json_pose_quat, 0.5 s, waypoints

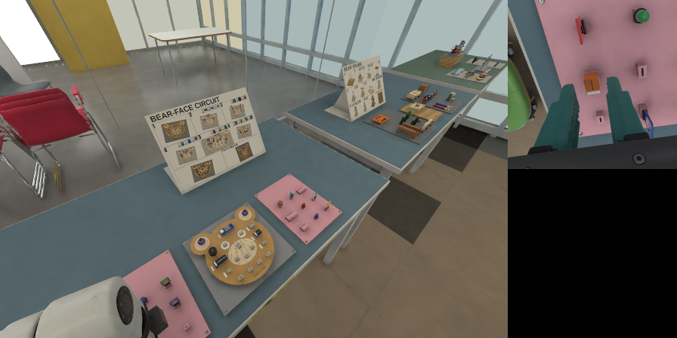R 676 258 58, 0 0 -100, 100 0 0, 30. Base. Camera 507 143 584, 57 -47 -67, -63 -78 0
{"arm": {"position": [0.676, 0.258, 0.058], "rotation": [0.001, -0.706, -0.708, 0.001], "gripper": 0.030}, "base": [0.000, 0.000, 0.000]}

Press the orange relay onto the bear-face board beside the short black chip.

{"arm": {"position": [0.676, 0.258, 0.033], "rotation": [0.000, -0.706, -0.708, 0.001]}}
